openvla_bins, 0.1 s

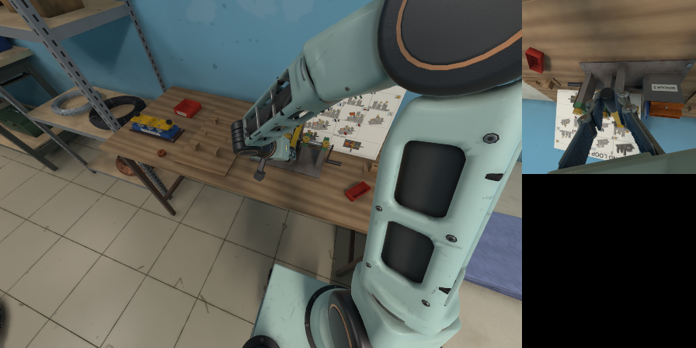R 95 -63 672, 45 6 89, -89 -5 46, 21. Base. Camera 641, 0 -60 -80

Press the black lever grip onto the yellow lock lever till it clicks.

128 128 128 128 128 128 0 128 128 128
